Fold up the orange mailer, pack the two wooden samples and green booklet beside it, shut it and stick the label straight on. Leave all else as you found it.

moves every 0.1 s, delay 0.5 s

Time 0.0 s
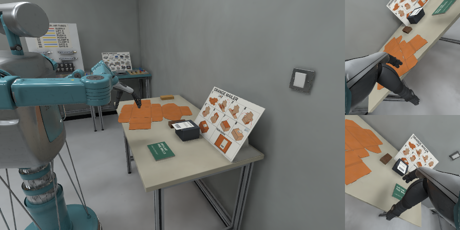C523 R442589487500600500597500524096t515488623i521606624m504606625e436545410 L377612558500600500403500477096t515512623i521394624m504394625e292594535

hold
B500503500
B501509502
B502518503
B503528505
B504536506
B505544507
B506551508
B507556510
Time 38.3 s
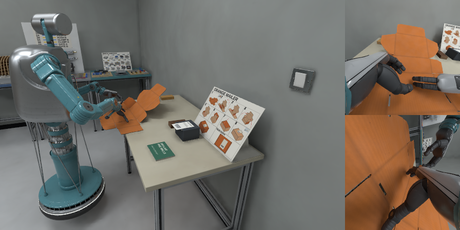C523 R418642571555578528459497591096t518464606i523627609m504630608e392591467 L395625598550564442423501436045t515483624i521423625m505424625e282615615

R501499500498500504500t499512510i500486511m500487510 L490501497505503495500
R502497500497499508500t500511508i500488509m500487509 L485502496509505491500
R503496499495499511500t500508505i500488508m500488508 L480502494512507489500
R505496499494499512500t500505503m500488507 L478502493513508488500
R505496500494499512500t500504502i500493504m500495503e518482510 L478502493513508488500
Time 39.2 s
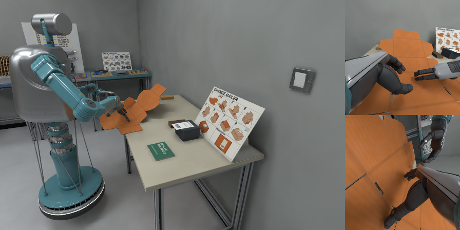C523 R419641570543587523458497591096t515478618i521611622m504611623e398585469 L387625596554566448419523446045t515483624i521423625m505424625e270610618

R503497500496499509500t500504502i500501500m500499500 L478502494513508488500
R502499500497499506500m500501500 L478502494513508488500
R501505500 L478503494513508488500
R500510500 L478503493513508488500
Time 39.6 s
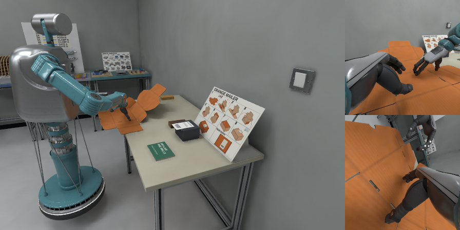C523 R420640570526595516457497590096t515484621i521605624m504607625e404579474 L378626593560565454420547462045t515483624i521423625m505424625e259604620

R500513500 L478503493513508488500
R500512500 L478503494513507488500
R500510499 L478503494513507489500
R500509498500500501500 L479505493513508489500
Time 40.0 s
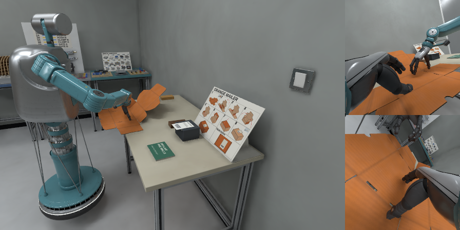C523 R420640570517598512456497590096t515488623i521606624m504606625e405579477 L369627590567563460427566481045t515483624i521423625m505424625e252599622

Rt501503501 L480512493512508489500
L483522493511507490500
Rt502504501 L492536493507504494500
L504545492
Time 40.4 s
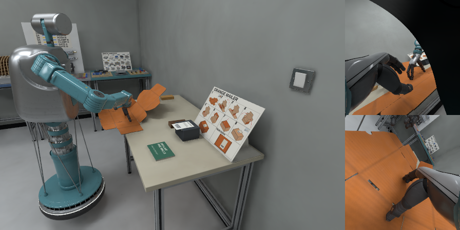C523 R420642570518598512456497590096t515486622i521606624m504606625e405580478 L361628588573558463437578500045t515483624i521423625m505424625e246594621

Rt502505502 L524534488
Rt502506502 L541517486
L542506491
Rt503506502 L532502498
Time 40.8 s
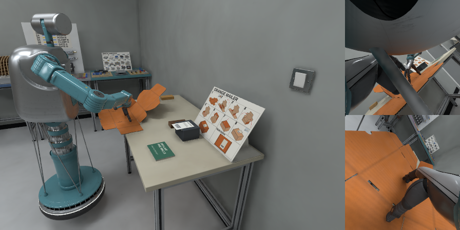C523 R420642570518598512456497590096t514485622i521606624m504606625e405580478 L353634585577553465451585520045t515483624i521423625m505424625e246595619

Rt503507502 L518496500502499504500
L508489499503498507500
L503482498505497511500
Rt503508502i501500500 L504477498506496514500
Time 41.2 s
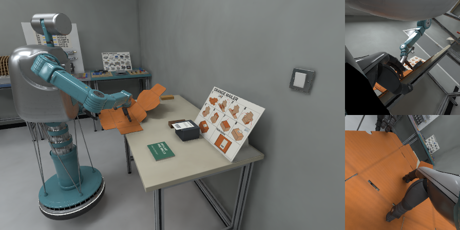C523 R420642570518598512456497590096t514486622i521606624m504606625e405580478 L364646580578552465452585521045t515483624i521423625m505424625e259605615

L508475500506495516500
R500510498t503509502 L511476501505495516500
Rt503509503 L513478502505495516500t500497500
L515480504505494516500e534506529
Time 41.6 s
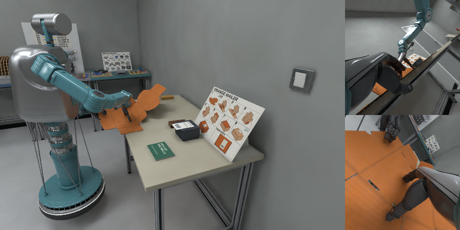C523 R420642570518598511456498590096t515486622i521606624m504607625e405580478 L371644580574559469446581522045t515484624i521423625m505424625e260605618

Rt503510502i500499500m500499501 L519481506505494516500t499496500e542509521
Rt503509502 L522482508505493517500t499495500e547513510
Rt503508502m500499501 L526486510504493517500
Rt503507502 L529490512504492516500t500495500
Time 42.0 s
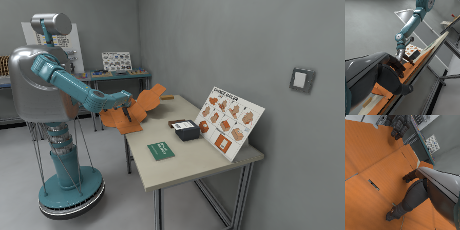C523 R420642570518598511456498590096t515486622i521606624m504607625e405580478 L373635580561576479427565524048t515486624i521423625m505424625e264604630

R499510498t503506501 L535495515503490514500t499494500
Ri501502499m501498500 L539500518502488511500t499493500
L535505518501489507500t499492500
L527509514501491503500
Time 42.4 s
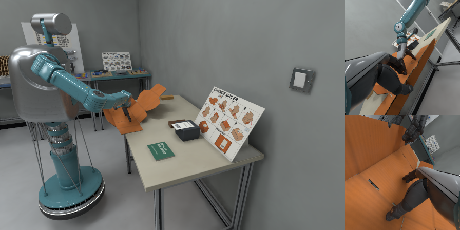C523 R421642570518598511456498590096t515487622i521604625m504607625e405580478 L380628583543590489413544520047t515485624i521423625m505424625e283609635

Ri501503499m501498500 L516508509t499493499
Ri502503499 L506503503
L496498498500502499500
Rt502502501i501501499 L487495492499505499500
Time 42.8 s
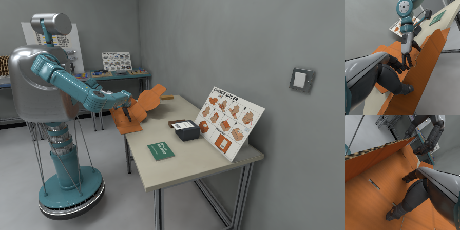C523 R421642570519598511457498590096t515487622i521604625m504607625e405579478 L394627590526596498404526506047t516485625i521423625m505424625e301613630

Rt500504502i500497501 L476495487499509496500
Rt500508503i500495502m500497501 L469496484499511492500
L467501484499511489500
Rt501507502i501498500 L471506486498510488500t500499500
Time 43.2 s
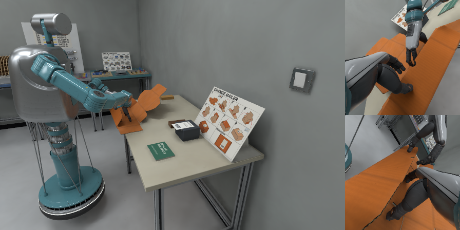C523 R421642570519598511457498590096t515487622i521605624m504607625e405579478 L397628592526597499403526502044t516482625i521423625m505424625e302613629

Rt501506502i501499500m501500500 L478507490497508490500t500501500
Rt501505501i501500500 L486506493498505492500t500504500e476491508
Rt501504501 L494504497
Ri501500500
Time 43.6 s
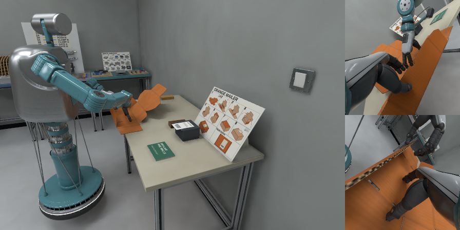C523 R420642570518598512457497590096t514486622i520603625m504605625e405580478 L387626587533594495407533514041t515479624i521423625m505424625e289611633

Ri501500500m500501500 L501501500
Lt501501500
Rt501503501i501501500
hold
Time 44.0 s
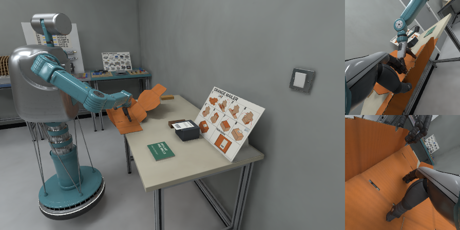C523 R420642570518598512457497590096t514486622i520604625m504605625e405580478 L378628583545589489414547522044t514482624i521423625m505424625e278608636

hold
hold
Rm501501500
L502501500
hold
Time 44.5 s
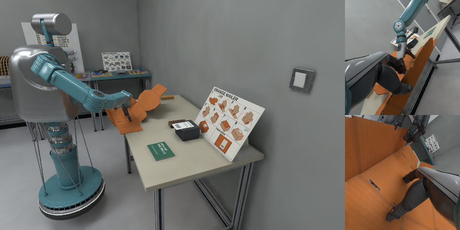C523 R420642570518598511457497590096t514486622i520605625m503605625e405580478 L378628582545589489414546522045t515483624i521423625m505424625e278608636

L501500500
hold
L499499502498500500500t500506500i500494500m499494500
L498497505494499501500t500512500i500489500m499488500
L495493510489497503500t500516500i500484500m500484500
R500510498500500501500 L493489514485495504500t500518500i500483500m500482500
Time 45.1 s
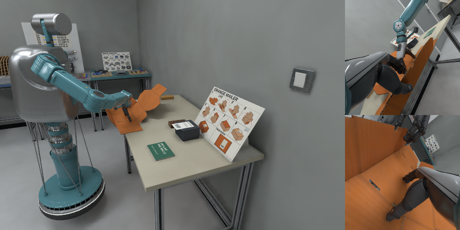C523 R420642570518598511457497590096t514486622i520605625m504605625e405580478 L379628582545589489414546522045t515483624i521423625m505424625e278608636

R501510498500501501500 L492487520483494504500t500517499i500484499m500482500
R502509498501502501500 L494486526482494504500t500517496i500484496m500483498
R504509498500503501500 L496484531482494504500t500516494i500484493m500483494
R504509499500503501500 L497483534482493504500t502517491i500483490m500485492
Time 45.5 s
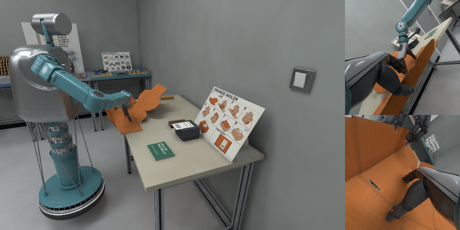C523 R420642570518598511457497590096t514486622i521605625m504605625e405580478 L377626584544588482413546516067t515494624i521412625m504412625e276606638

R504509498 L503487535482494504500t500517489i500483488m500486490
R504509498501502501500 L512494534481494504500t498515489i500485488m500488490
L522500533481494504500t499510491m500489491
L528504532482494504500
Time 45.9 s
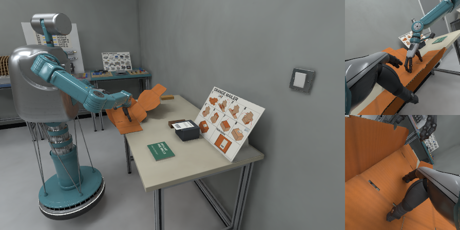C523 R421642570518598511460498591096t514486622i522605624m505607625e405580478 L374620594541584464410543497096t515515621i521391622m504390623e270598648

L530506531482494504500
L531507531482493504500
L531506531482493504500
L531506531482494504500
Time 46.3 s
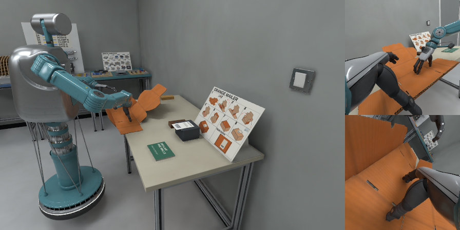C523 R422642571518598510462498593096t515486622i522606624m505607625e405580478 L379616609540572443409533476096t515535608i521371607m504372609e270588658

L530506530483494504500
L528506528484494503500
L526508527485494503500e538472518
L526513528485494504500e539478512
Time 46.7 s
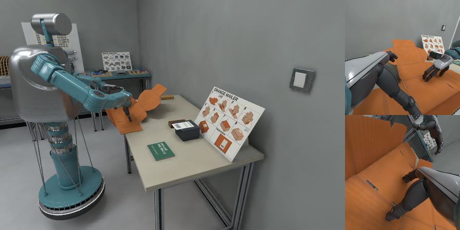C523 R422642571518598510462498593096t515486622i522606624m505607625e405580478 L392618621542557430410519461096t515536606i521371607m504370608e280585666

L524520525486496504500e536490504
L515525514491498502500e526503497
L506525505
L501517500
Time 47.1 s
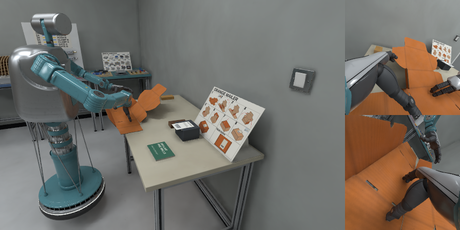C523 R422642571518598510462498593096t515486622i522606624m505607625e405580478 L403620632546541422413504451096t515536606i521370607m504370608e295574674

hold
hold
hold
R502508497
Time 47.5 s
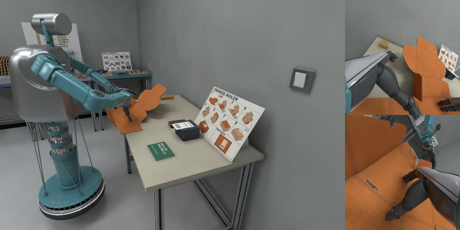C523 R422642571518598510462498593096t515486622i522606624m504607625e405580478 L408629638548534419414497448096t515536606i521370607m504370608e307573674

R502501497
R502493501
R502489519501498501500
R501490537501496500500m500499500
R503499541t500499500m499500500
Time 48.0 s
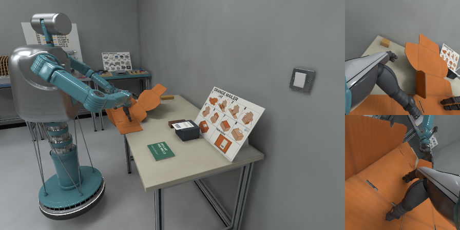C523 R422642571518598510462498593096t515486622i522606624m504607625e405580478 L408630637548534419415497448096t515536606i521370607m504370608e307574674

R506506533t500499500
R510506520501501500500
R511503509501503500500
R506502502500504500500m501500500
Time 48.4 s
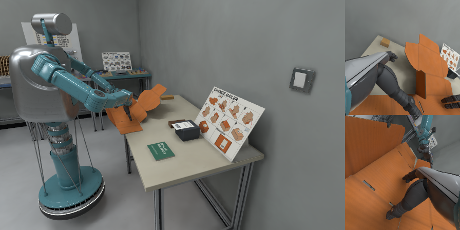C523 R422639575517598511460497592096t515488623i521605624m504606625e406579485 L408630637548534419415497448096t515536606i521370607m504370608e307574674

R501503499
R498508498
R498513498
R498512498
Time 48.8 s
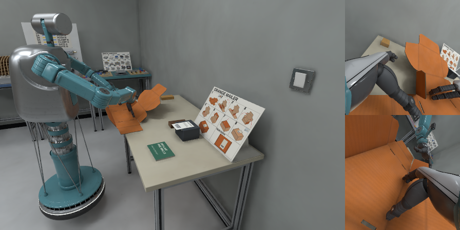C523 R426641588517598511461496592096t515487623i521605624m504606625e406580495 L408630637548534419415497448096t515536606i521370607m504370608e307574674

hold
Rt502503501
Rt503503501
Ri500501500
